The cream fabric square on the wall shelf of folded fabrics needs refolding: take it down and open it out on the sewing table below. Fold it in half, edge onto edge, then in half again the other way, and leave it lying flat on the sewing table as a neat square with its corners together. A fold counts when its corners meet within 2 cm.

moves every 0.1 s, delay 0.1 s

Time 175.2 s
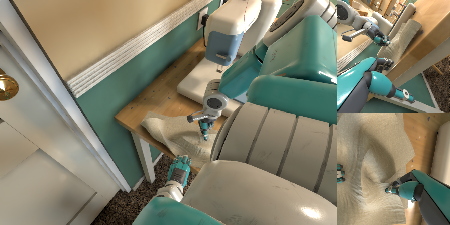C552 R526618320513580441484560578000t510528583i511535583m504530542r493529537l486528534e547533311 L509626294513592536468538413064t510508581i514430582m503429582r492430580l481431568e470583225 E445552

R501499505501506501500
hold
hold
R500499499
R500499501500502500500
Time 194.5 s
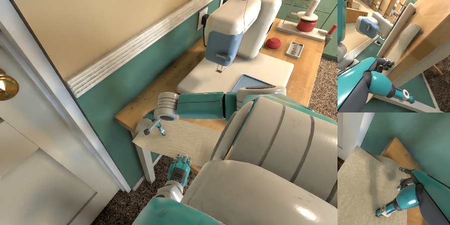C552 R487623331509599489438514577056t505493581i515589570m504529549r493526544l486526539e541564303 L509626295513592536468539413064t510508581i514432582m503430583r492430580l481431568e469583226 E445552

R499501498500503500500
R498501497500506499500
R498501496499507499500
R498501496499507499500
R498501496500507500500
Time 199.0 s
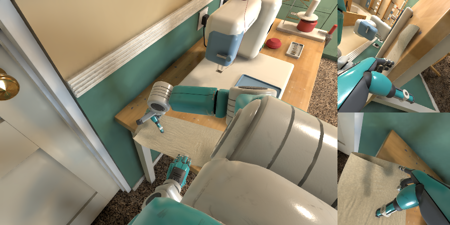C552 R488621332515595473451531582057t505493581i519590570m504529549r493526544l486526539e538565305 L509626295516592535462538416064t510508581i513431582m503430582r492430580l481431568e467581228 E445552

R514500503499510499500 L499502498500510500500
R514500503499510499500 L499502498500510501500
R514500503499510499500 L499502498499510501500m501501501
R514500503499510499500 L499502498499510501500
R514501502499510499500 L499502498499510501500
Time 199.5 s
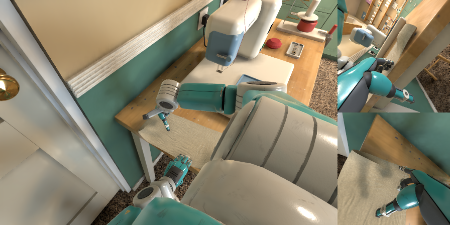C552 R493621334511595471463531588057t505493581i519590569m504529549r493526544l486526539e541563305 L509626294521592533450539423064t510508581i513431582m502430582r492430580l481431568e462577233 E445552

R514501502499510499500 L500502498499509500500i502511502
R514500501499509499500 L499502499499509500500
R513500501499509499500 L499502499499509501500
R512501501499508499500 L499502498499508501500i501510502
R512501500499508499500 L500502498499507501500
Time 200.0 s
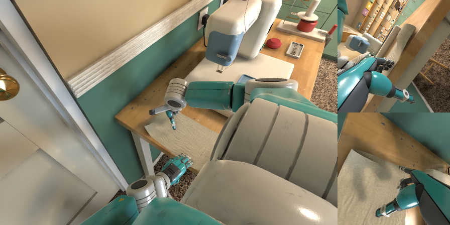C552 R500621336506595470480531593057t505493581i519590569m504529549r493526544l486526539e545561304 L508626295526592528437539433064t510508581i514432582m502430583r492430580l481431568e461572238 E445552

R511500499499507499500 L500502498499506501500
L501502498499504501500
Lm501501501
R502501498
hold
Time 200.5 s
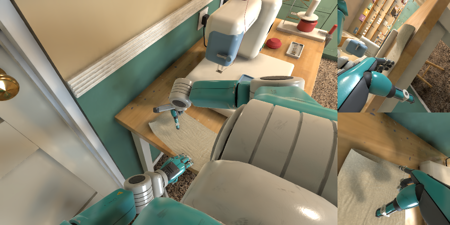C552 R503621337503595469488531594057t505493581i519590569m504529549r493526544l486526539e546559304 L508626295529592526432538438064t510508581i514432582m502430583r492430580l481431568e461569241 E445552

R502501498500501499500 Li500510502
R502503497504501500500
R502506496509501501500
R501506496510501501500
R501505497508502500500
R499503497505505500500
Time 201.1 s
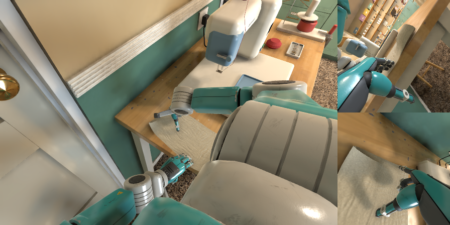C552 R503623337502598480488520597057t505493581i519590569m504529549r493526544l486526539e548561302 L508626295529592526432538438064t510508581i514432582m502430583r492430580l481431568e461569241 E445552

R497502497502509500500 Lm502501500
R495501498500512500500
R495500498499514500500
R494500498499514500500
R494501498499515499500t501501500 Lm501502501
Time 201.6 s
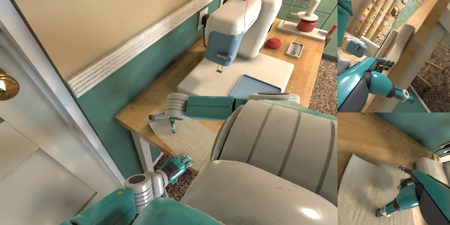C552 R501623336499599486504514599057t505493581i518590569m504529549r493526544l486526539e545566300 L508626295529592526432538438064t510508581i514432582m503430582r492430580l481431568e461569241 E445552

R494501498499515499500 Li500510502
R494500499499515500500 Lm500502501
R494500500499515500500t500501501
R494501500499515500500t500502501
R494501500499515500500t500501500
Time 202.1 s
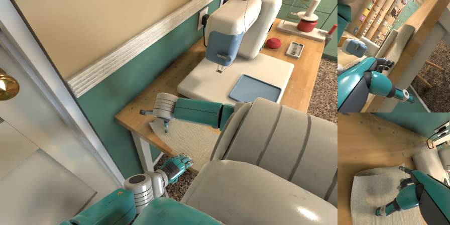C552 R497623337495599487529514595056t506494581i518590570m504529549r493526544l486526539e539571299 L508626295529592526432538438064t510508581i514432582m503430583r492430580l481431568e461569241 E445552

R495500500499515500500t500499500
R495500501499514500500
R495501501499512500500
R497501500499508500500 Lm500503501
hold
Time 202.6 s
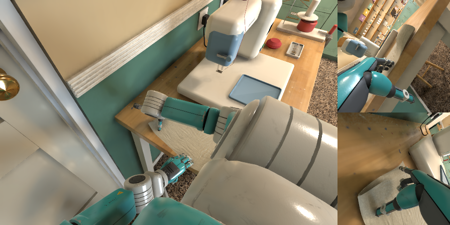C552 R494623338492599488550514586056t506493581i518590570m504529549r493526544l486526539e532574298 L508626295529592526432538438064t510508581i514432582m503430583r492430580l481431568e461569241 E445552

hold
L500499498
L500495497
L499491496
R501499498 L497488495m500499499
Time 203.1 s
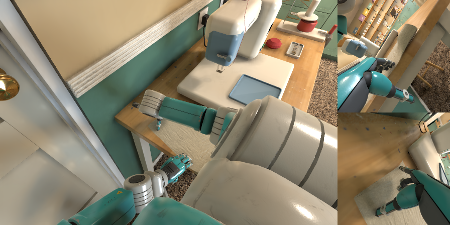C552 R494623338492599488553514583056t506493581i518590570m504529549r493526544l486526539e531575298 L508625295528592525432538438064t510508581i514434583m503432583r492430580l481431568e460569241 E445552

R501492498497498502500 L493486492i500494499m500498499
R501484498494495503500 L491484489i500490498
R503480498493492503500e510488509 L490483487i500491498
R505481498493490502500 L491484488
R508485497493487502500 L494489492
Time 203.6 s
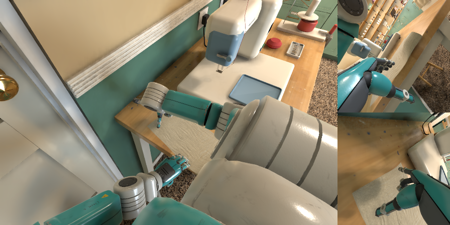C552 R494618337490598481547521586055t506493581i517587572m504529549r493526544l486526539e534572299 L504618290528593525431537438064t510508581i514432582m503431583r492430580l481431568e450565238 E445552

R511488496492485502500
R512489495491484502500
R512489495491483501500
R512489496491483501500
R512489496491483502500
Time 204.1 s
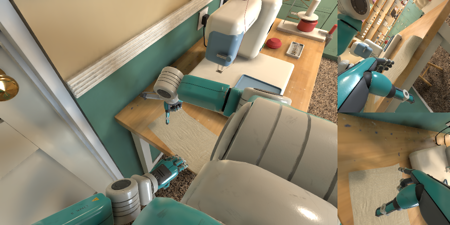C552 R499612336493594467525534591055t506493581i517587572m504529549r493526544l486526539e542565302 L502615289528593525431537438064t510508581i514431582m503431583r492430580l481431568e447563238 E445552

R512490495491483502500
R512490495492483501500
R512489495492483501500
R510490495492485502500
R506493496495491501500
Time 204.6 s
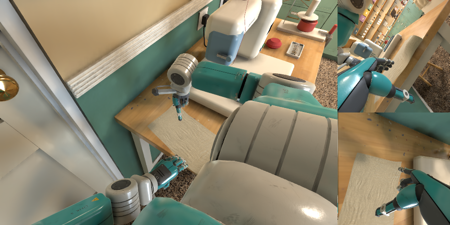C552 R506607333506587450493550586055t506493581i517587572m504529549r493526544l486526539e548558303 L502615289528593525431537438064t510508581i514431582m503431583r492430580l481431568e447563238 E445552

R503497498
R501499498500499500500
hold
hold
hold
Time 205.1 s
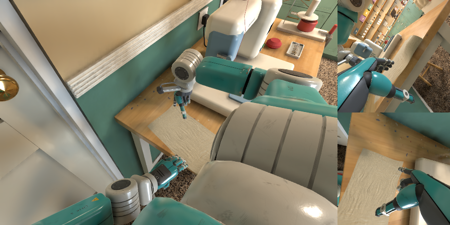C552 R507605333509584447485554583055t506493581i517587572m504529549r493526544l486526539e549556303 L502615289528593525431537438064t510508581i514431582m503431583r492430580l481431568e447563237 E445552

hold
R501500498
R502500498
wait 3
R515499487500502500500
R530499476500504500500
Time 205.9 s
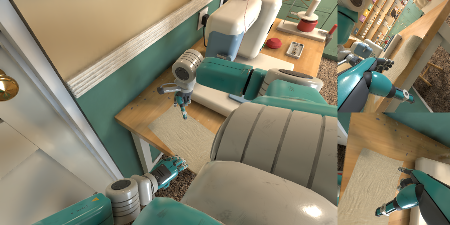C552 R507605333509584447485554583055t506493581i517587572m504529549r493526544l486526539e549556303 L502615289528593525431537438064t510508581i514431582m503431583r492430580l481431568e447563237 E445552

R539498470500505500500
R540498470500505500500
R539498471500505500500e523507457
R538498471500505499500e516512452
R536500470500505499500e508516448
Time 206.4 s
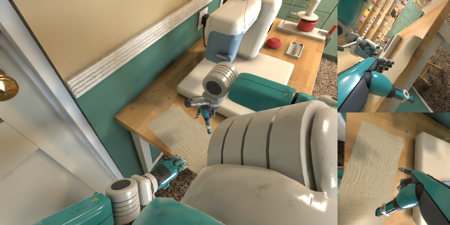C552 R525605319504584447492554584055t506493581i516587572m504529549r493526544l486526539e563558285 L502615289528593525431537438064t510508581i514431582m503431583r492430580l481431568e447563238 E445552

R533502468500504500500e501516447
R530506466501505500500e499508450
R526508464501506500500e500498453
R525508464501505500500
R524508464501505500500
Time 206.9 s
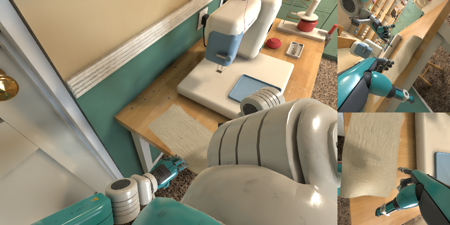C552 R542607303500585447500553585055t506493581i516587572m504529549r493526544l486526539e565562258 L502615289528593525431537438064t510508581i514431582m503431583r492430580l481431568e447563238 E445552

R524509464502505499500
R523509466501505499500
R515505477501504500500
R506501490
R501500498
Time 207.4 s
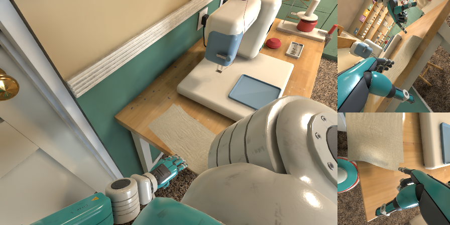C552 R553611287496586449508551586055t506493581i516587572m504529549r493526544l486526539e562556239 L502615289528593525431537438064t510508581i514431582m503431583r492430580l481431568e447563238 E445552

hold
hold
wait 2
R499500500
hold
hold
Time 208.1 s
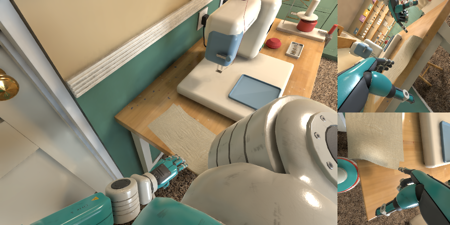C552 R553611286496586450508551586055t506493581i516587572m504529549r493526544l486526539e562556238 L502615289528593525431537438064t510508581i514431582m503431583r492430580l481431568e447563238 E445552

hold
R501507501
R501513503
R501514503
R500511501
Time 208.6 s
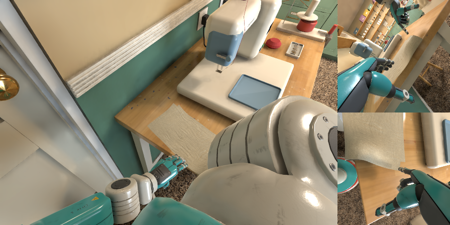C552 R553614287495586450508551586055t506493581i516587572m504529549r493526544l486526539e562558240 L502615289528593525431537438064t510508581i514431582m503431583r492430580l481431568e447563238 E445552

R500508499
hold
R501502499
R502502501
R503501504499500500500
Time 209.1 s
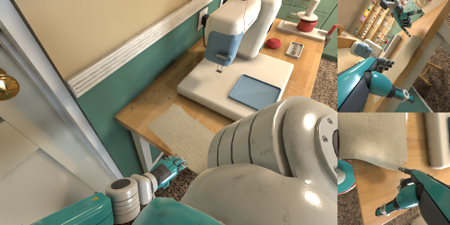C552 R554618288496587450508550586055t506493581i517587572m504529549r493526544l486526539e561560241 L502615289528593525431537438064t510508581i514431582m503431583r492430580l481431568e447563239 E445552

R504501506i499500500
R504501508
R504502508
R502502508
R500502508i499501499
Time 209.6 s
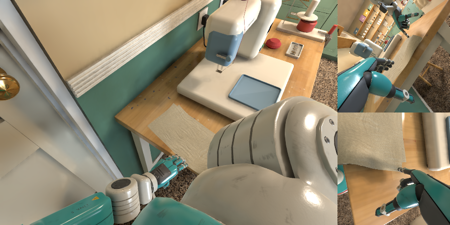C552 R555618292496587450507550586054t506493581i517586573m504529549r493526544l486526539e563560244 L502615289528593525431537438064t510508581i514431582m503431583r492430580l481431568e447563239 E445552

R499502507
R498502505i500502499
hold
hold
Ri501502498
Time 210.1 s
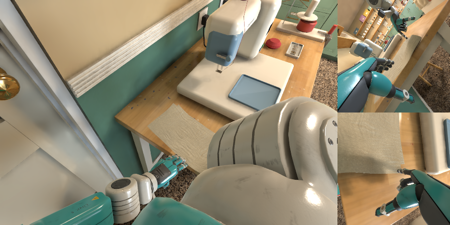C552 R555618295496587451508550586053t506493581i515583575m504529549r493526544l486526539e563562247 L502615289528593525431537438064t510508581i514431582m503431583r492430580l481431568e447563239 E445552

hold
R500501499
R500495499
R500487499
R497483502499499500500
R492483507500497500500
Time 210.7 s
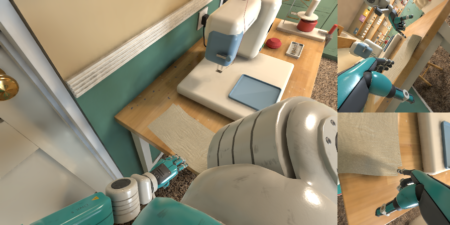C552 R554614295496586450508551586053t506493581i515583575m504529549r493526544l486526539e564561247 L502615289528593525431537438064t510508581i514431582m503431583r492430580l481431568e447563238 E445552

R483487519501494500500
R474490531502491500500e497518533
R469491536502489500500e493521540
R468491537502489500500
R469495535503490501500i501502498
